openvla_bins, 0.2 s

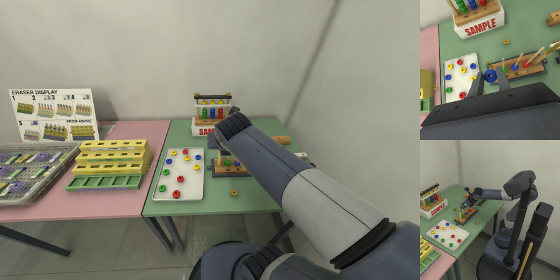R 44 19 526, -3 17 99, 100 -2 4, 29. Base. Camera 539, 0 -76 -65

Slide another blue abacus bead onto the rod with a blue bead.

161 116 135 128 128 128 56 128 128 128
